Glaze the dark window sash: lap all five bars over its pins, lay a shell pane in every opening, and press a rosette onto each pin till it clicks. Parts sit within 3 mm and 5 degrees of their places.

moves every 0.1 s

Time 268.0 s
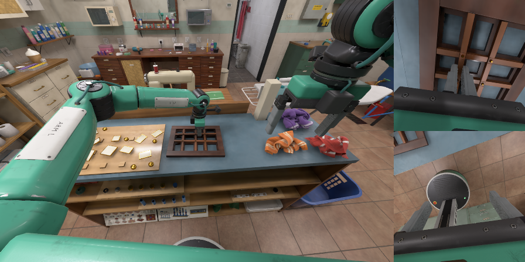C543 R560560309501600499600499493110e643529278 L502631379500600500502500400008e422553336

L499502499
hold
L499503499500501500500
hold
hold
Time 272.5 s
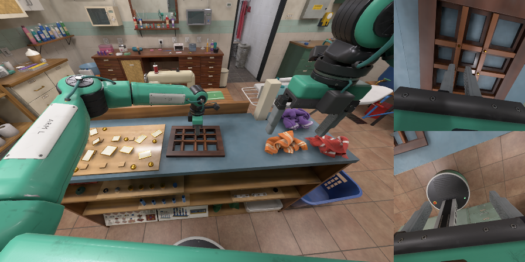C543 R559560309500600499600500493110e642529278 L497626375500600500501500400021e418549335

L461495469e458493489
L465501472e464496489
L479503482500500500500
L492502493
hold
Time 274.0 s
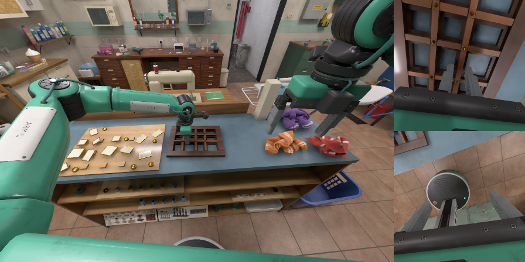C543 R560560309501600499600499493110e643529278 L486631366500600500502500400019e404549331

hold
hold
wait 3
L499500499
L499501499500500499500
L499502499
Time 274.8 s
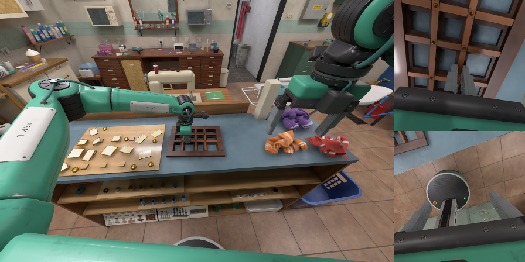C543 R560560309501600499600499493110e643529278 L486632366501600500502500400008e404550331

L499502499500501498500
hold
hold
hold
L500500499500500500510
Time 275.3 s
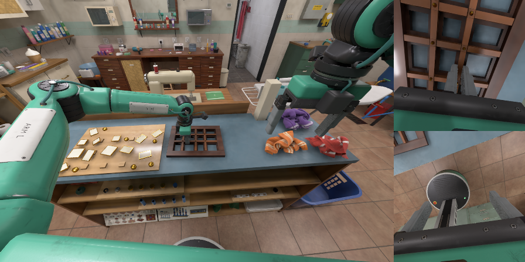C543 R560560309501600499600499493110e643529278 L486632366502600500501500400010e403551331

hold
hold
hold
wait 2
L499486499
L498476499
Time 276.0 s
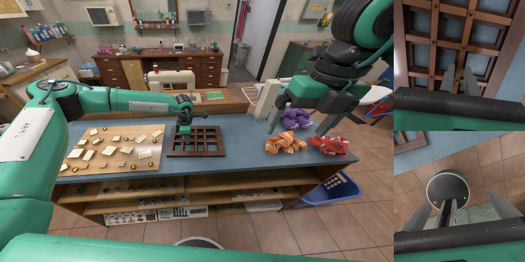C543 R560560309501600499600499493110e643529278 L487629366503600500501500400018e403550331

L494478497501499500500
L487487494500498501531
L478492490500496501500
L470493487500494500500
L461493484500493500500e466493482
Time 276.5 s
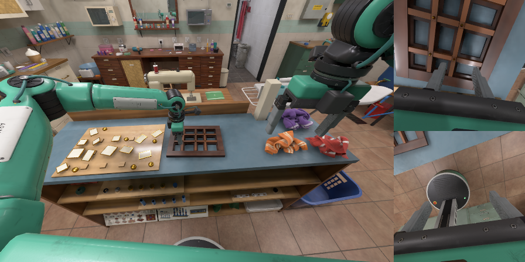C543 R560560309500600499600499493110e643529278 L477623362502600500508500400049e394546327

L456493482500493501500
L453495480500492501500
L453498480500492501500
L453500481500492501500
L455501481500492501500e464502470
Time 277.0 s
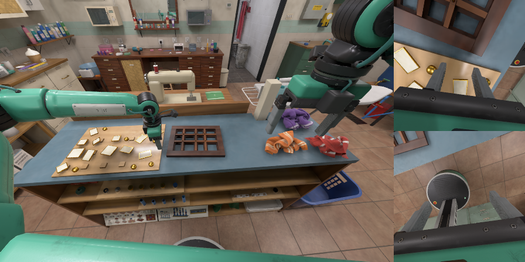C543 R560559309501600499600499493110e643529278 L455622353501600501520500402049e374544313

L460502483499492500500e471502473
L466504485499492500500
L473504488500493501500
L479505490500494501500
L487503494
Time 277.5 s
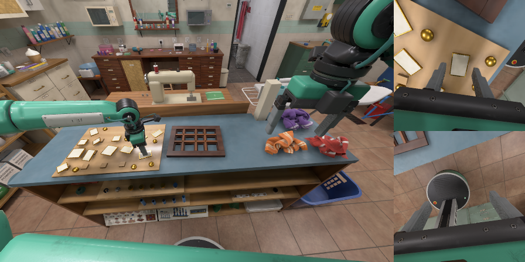C543 R560560309501600499600499493110e643529279 L438625346500600500534500406049e361547300

L492503496500498500500
hold
hold
hold
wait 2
L501499500
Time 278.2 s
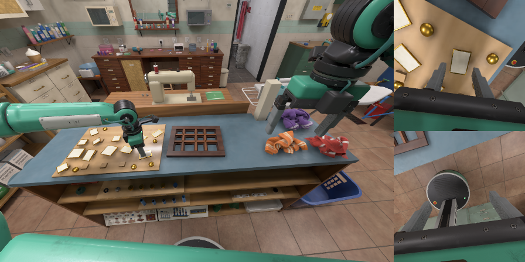C543 R560560309501600499600499493110e643529279 L437625346500600500535500406049e359547299

hold
L501499499
hold
hold
L501508499
L501516498
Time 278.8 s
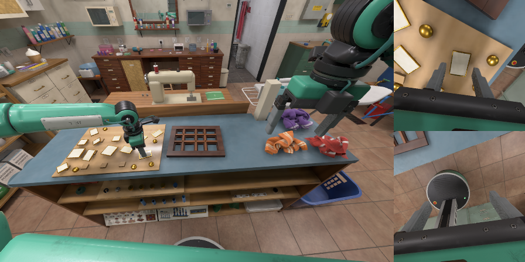C543 R560560309501600499600499493110e643529279 L437628346500600500534500406049e359548299

L501517498
L500512499
L500508499
hold
hold
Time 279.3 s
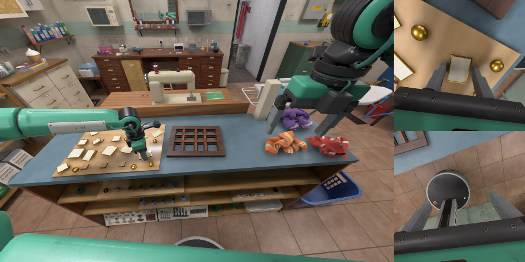C543 R560560309501600499600499493110e643529279 L437633345500600500534500406049e360550300

L500499499500500500496
hold
L500499499500500500496
hold
L500499499500500500496
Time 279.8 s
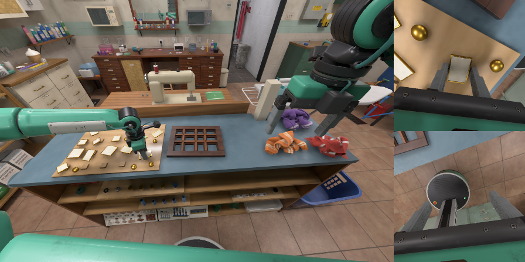C543 R560560309501600499600499493110e643529278 L437633345500600500534500406038e360550300

hold
L500499499500500500496
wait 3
L500487499
L501477499e500489498
L506478502
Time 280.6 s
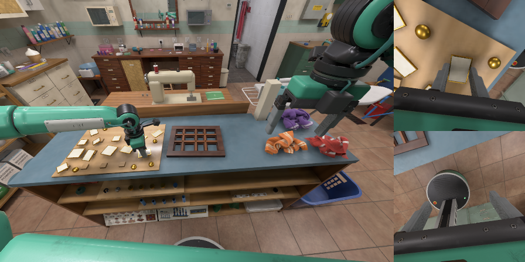C543 R560560309501600499600499493110e643529278 L437628345500600500534500406038e360548299

L513487505500501500500
L522492510500503500500
L530493514500504500500
L539493518500504500500
L545493520500505500500e541492535
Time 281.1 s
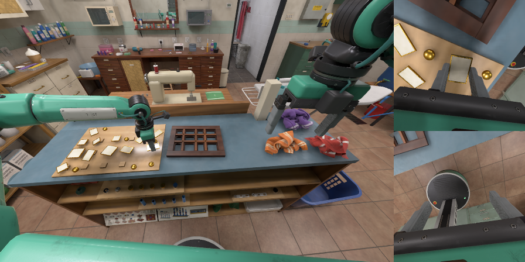C543 R560560309501600499600499493110e643529279 L450623352500600500530500405038e370545310

L548494522500505500500
L548495522501505500500
L547497521501505500500
L547498522501506499500
L547499522500506499500
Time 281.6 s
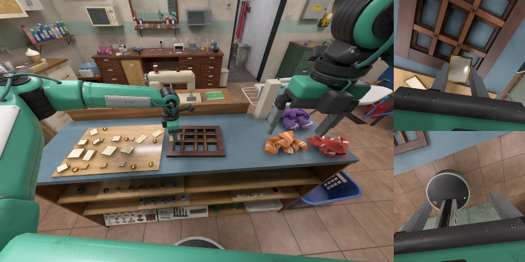C543 R560560309501600499600499493110e643529278 L474622364500600500521500402038e393544326

L547500522500505499500
L547501522501505500500
L547502522501505500500e551505516
L547503522501505500500
L545504521500505499500
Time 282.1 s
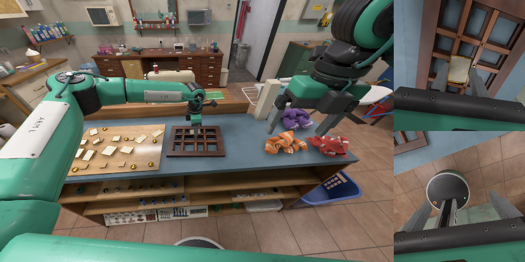C543 R560560309501600499600499493110e643529278 L499623376500600500511500401038e418547335

L541506519500506499500
L534505517501505499500
L526505513501504500500
L519504509501504500500
L512504505
